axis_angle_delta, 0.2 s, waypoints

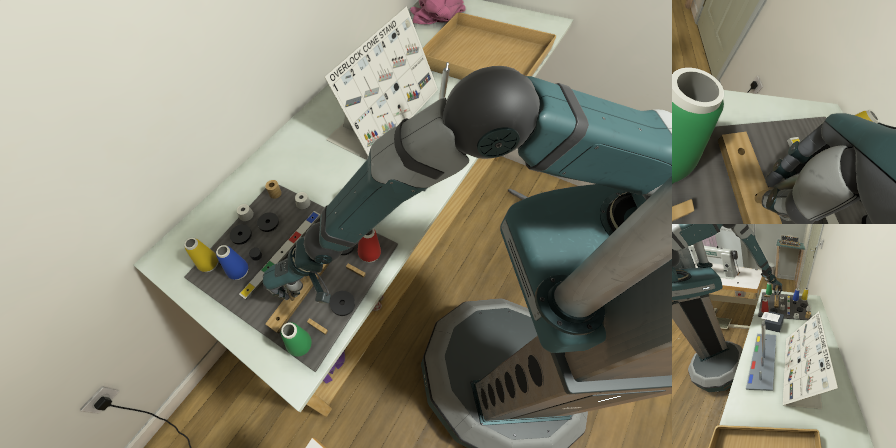R 95 648 865, 0 0 -100, 7 100 0, 4, tips 15 35 124, 22 53 126, 4 56 126. Base. Camera -231 465 1636, 55 7 -83, -5 -99 -11

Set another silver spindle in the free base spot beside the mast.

position: 0.3 -0.2 3.5; gripper: 0.0; thumb: 0.1 0.6 -0.2; index: -0.1 -0.4 -0.1; middle: 0.0 -0.2 -0.1
base: 0.0 0.0 0.0
